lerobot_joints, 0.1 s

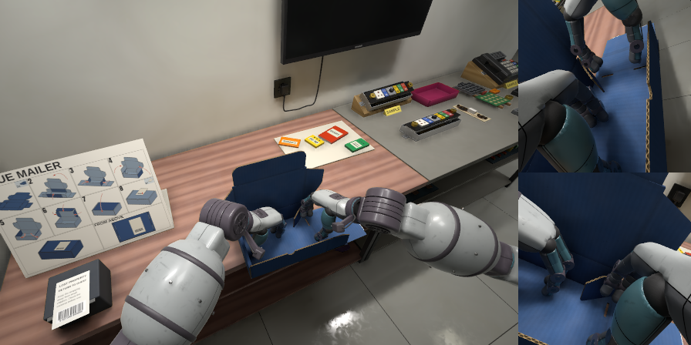R joints 41 31 -39 124 8 -79 60, 621 -59 51, 12 22 -97, 99 -10 10, 60, tips 22 18 153, 30 98 155, 6 98 154. L joints 64 44 -55 107 67 -59 -18, 641 83 22, 0 -1 -100, -41 91 0, 64, tips 21 -19 152, 30 -101 154, 6 -104 154. Torso joints 465. Base. Camera 276 251 697, 67 -28 -69, -42 -91 -4
{"right_j1.pos": 41.4, "right_j2.pos": 31.1, "right_j3.pos": -39.4, "right_j4.pos": 124.3, "right_j5.pos": 8.2, "right_j6.pos": -78.9, "right_j7.pos": 59.8, "right_grip.pos": 50, "right_thumb_x.pos": 21.6, "right_thumb_y.pos": 17.5, "right_thumb_z.pos": 153.4, "right_index_x.pos": 29.8, "right_index_y.pos": 98.0, "right_index_z.pos": 154.5, "right_middle_x.pos": 5.7, "right_middle_y.pos": 97.9, "right_middle_z.pos": 154.4, "left_j1.pos": 63.6, "left_j2.pos": 43.6, "left_j3.pos": -55.3, "left_j4.pos": 106.6, "left_j5.pos": 66.7, "left_j6.pos": -59.0, "left_j7.pos": -17.9, "left_grip.pos": 53, "left_thumb_x.pos": 20.8, "left_thumb_y.pos": -18.7, "left_thumb_z.pos": 152.1, "left_index_x.pos": 30.0, "left_index_y.pos": -101.2, "left_index_z.pos": 154.0, "left_middle_x.pos": 6.0, "left_middle_y.pos": -104.0, "left_middle_z.pos": 153.6, "t1.pos": 465.3, "forward.pos": 0.0, "left.pos": 0.0, "turn_left.pos": 0.0}

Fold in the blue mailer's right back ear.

{"right_j1.pos": 42.4, "right_j2.pos": 30.3, "right_j3.pos": -40.8, "right_j4.pos": 124.9, "right_j5.pos": 4.5, "right_j6.pos": -79.9, "right_j7.pos": 58.9, "right_grip.pos": 51, "right_thumb_x.pos": 21.5, "right_thumb_y.pos": 17.5, "right_thumb_z.pos": 153.3, "right_index_x.pos": 29.5, "right_index_y.pos": 97.7, "right_index_z.pos": 154.7, "right_middle_x.pos": 5.4, "right_middle_y.pos": 98.5, "right_middle_z.pos": 154.4, "left_j1.pos": 62.8, "left_j2.pos": 43.4, "left_j3.pos": -55.7, "left_j4.pos": 105.8, "left_j5.pos": 65.9, "left_j6.pos": -58.2, "left_j7.pos": -18.2, "left_grip.pos": 62, "left_thumb_x.pos": 21.8, "left_thumb_y.pos": -11.8, "left_thumb_z.pos": 153.2, "left_index_x.pos": 29.7, "left_index_y.pos": -104.7, "left_index_z.pos": 154.4, "left_middle_x.pos": 6.0, "left_middle_y.pos": -104.9, "left_middle_z.pos": 154.4, "t1.pos": 464.5, "forward.pos": 0.0, "left.pos": 0.2, "turn_left.pos": 0.0}
